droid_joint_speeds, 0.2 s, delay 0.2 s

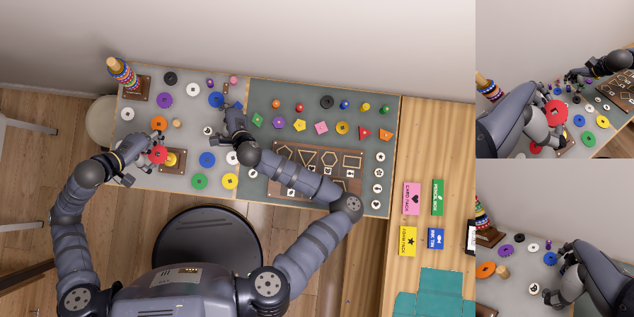R joints 52 52 -67 116 35 -59 91, 550 -137 121, 11 47 -88, 97 -24 -1, 45, tips 14 6 121, 15 88 123, 6 43 74, -10 40 66, -22 39 60. L joints 44 22 -25 124 61 -97 46, 448 36 276, -21 -44 -87, -90 43 0, 33, tips 16 -14 111, 15 -79 110, 6 -45 62, -10 -42 56, -22 -42 51. Torso joints 728. Base. Camera 333 -174 1458, 7 -1 -100, -9 -100 0

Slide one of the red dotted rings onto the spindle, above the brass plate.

[0.00, 0.00, 0.00, 0.00, 0.00, 0.01, 0.00, 0.53, 0.000, 0.000, 0.000, 0.000, 0.000, 0.000, 0.000, 0.000, 0.000, 0.000, 0.000, 0.000, 0.000, 0.000, 0.000, -0.37, 0.08, -0.09, -0.01, -0.21, 0.31, -0.21, 0.81, 0.000, 0.000, 0.000, 0.000, 0.000, 0.000, 0.000, 0.000, 0.000, 0.000, 0.000, 0.000, 0.000, 0.000, 0.000, 0.000, 0.000, 0.000, 0.00]
